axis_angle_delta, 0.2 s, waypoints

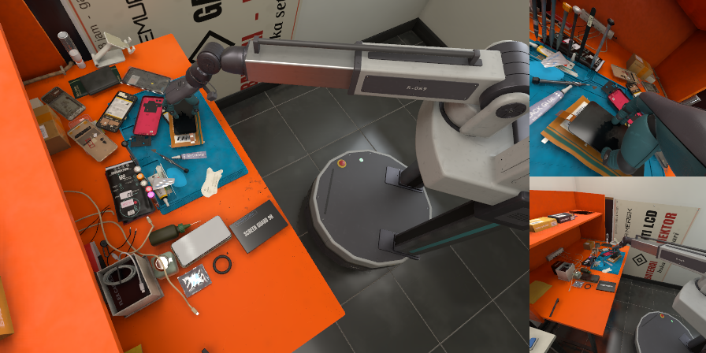R 859 130 819, -2 2 -100, 90 44 -1, 46, tips 16 15 122, 23 70 123, 6 82 123, -8 29 64, -17 31 56. Camera 527 648 1670, 2 -41 -91, -96 -25 9

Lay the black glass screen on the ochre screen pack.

position: 0.1 0.0 -0.7; gripper: 3.2; thumb: 0.0 0.9 -0.1; index: 0.0 0.0 0.0; middle: 0.0 -0.9 -0.2; ring: 0.0 0.0 -0.1; little: 0.0 0.0 0.1
